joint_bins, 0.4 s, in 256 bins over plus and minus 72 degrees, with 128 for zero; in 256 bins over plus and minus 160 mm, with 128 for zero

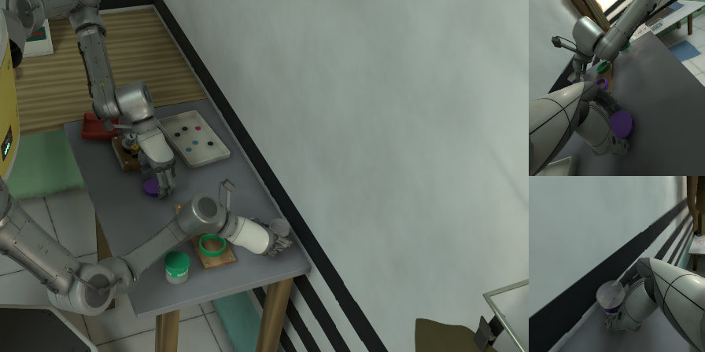R joints 30 4 -52 67 -34 -52 143, 721 61 826, 57 57 -60, 71 -71 0, 32, tips 13 16 134, 17 81 135, 7 47 80, -11 43 71. L joints 22 72 -73 130 18 -34 37, 411 229 818, 0 0 -100, -64 77 0, 57, tips 13 -14 134, 25 -89 136, 7 -87 136, -11 -44 71. Torso joints 788. Camera 455 -1177 2162, 12 73 -67, 99 -6 12

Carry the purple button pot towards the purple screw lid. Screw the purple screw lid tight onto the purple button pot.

128 128 128 128 128 128 128 37 128 136 127 129 120 127 128 128 125 128 128 125 128 128 128 128 128 128 128 128 128 128 128 128 134 128 128 129 128 128 128 128 128
